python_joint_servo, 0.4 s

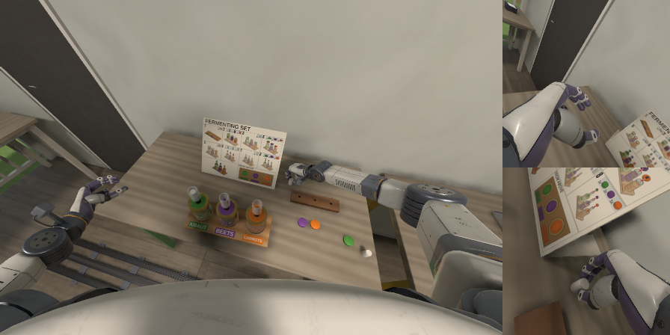R joints 54 39 -90 67 66 -20 6, 614 -215 37, 3 2 -100, 85 53 3, 18, tips 15 32 125, 24 65 125, 6 64 126, -9 40 64, -21 40 57. L joints -54 54 27 115 131 8 6, 438 460 275, 75 -57 -34, -60 -80 0, 45, tips 15 -17 125, 23 -77 125, 6 -76 125, -10 -40 66, -22 -39 60. Torso joints 915. Base. Head 0 52. Camera 125 0 769, 62 0 -79, 0 -100 0
right.servo_j([0.936, 0.676, -1.569, 1.178, 1.147, -0.348, 0.111])
right.gripper.move(0.018)
right.move_thumb(0.015, 0.032, 0.125)
right.move_index(0.024, 0.065, 0.125)
right.move_middle(0.006, 0.064, 0.126)
right.move_ring(-0.009, 0.040, 0.064)
right.move_little(-0.021, 0.040, 0.057)
left.servo_j([-0.946, 0.940, 0.475, 2.010, 2.278, 0.134, 0.097])
left.gripper.move(0.045)
left.move_thumb(0.015, -0.017, 0.125)
left.move_index(0.023, -0.077, 0.125)
left.move_middle(0.006, -0.076, 0.125)
left.move_ring(-0.010, -0.040, 0.066)
left.move_little(-0.022, -0.039, 0.060)
torso.move(0.915)
base.move(0.000, 0.000, 0.000)
head.move(-0.002, 0.907)

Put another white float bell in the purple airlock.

right.servo_j([0.941, 0.685, -1.565, 1.195, 1.136, -0.359, 0.122])
right.gripper.move(0.003)
right.move_thumb(0.015, 0.036, 0.124)
right.move_index(0.023, 0.063, 0.125)
right.move_middle(0.006, 0.060, 0.125)
right.move_ring(-0.010, 0.041, 0.062)
right.move_little(-0.021, 0.041, 0.055)
left.move_middle(0.006, -0.077, 0.125)
left.move_ring(-0.010, -0.040, 0.067)
left.move_little(-0.021, -0.039, 0.060)
